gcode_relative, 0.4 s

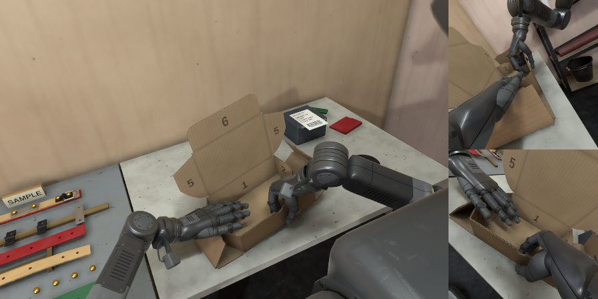R 437 -53 40, -9 6 -99, 97 24 -7, 16, tips 15 31 125, 24 62 125, 6 62 125, -10 40 66, -21 39 60. L 463 108 3, -5 -41 -91, -21 89 -40, 28, tips 56 -104 74, 26 -141 100, 4 -153 102, -18 -145 97, -39 -122 86. Base. Camera -41 252 658, 77 -27 -58, -40 -91 -10

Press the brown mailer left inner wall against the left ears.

T1 G91 G1 X-18.6 Y5.3 Z-0.1 A0.0 B0.0 C-6.5 S16.5
T1 M100 (middle) 1.0 0.7 0.8
T2 G91 G1 X0.4 Y0.7 Z0.0 A0.0 B0.0 C-5.9 S29.3
T2 M100 (thumb) -1.5 0.0 1.0
T2 M100 (index) -0.3 -0.1 -0.1
T2 M100 (little) -0.9 -0.2 -0.3
